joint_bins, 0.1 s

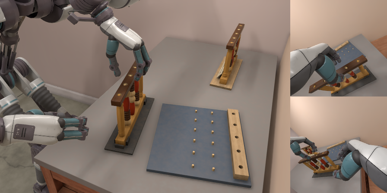R joints 86 93 -65 120 -37 30 -173, 593 -310 192, -10 86 -51, 100 10 -2, 48, tips 22 24 153, 30 92 155, 6 93 154. L joints 135 22 -91 119 66 -98 107, 639 -83 236, 3 -2 -100, -98 -21 -2, 47, tips 21 -24 153, 33 -91 155, 9 -91 154. Torso joints 376. Base. Camera 1012 -674 627, -38 73 -57, 89 46 0

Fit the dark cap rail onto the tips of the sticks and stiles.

128 128 128 128 128 128 128 103 128 128 128 128 128 128 128 128 128 131 125 127 125 130 129 129 82 128 126 128 128 130 128 128 132 128 128 128 128 128
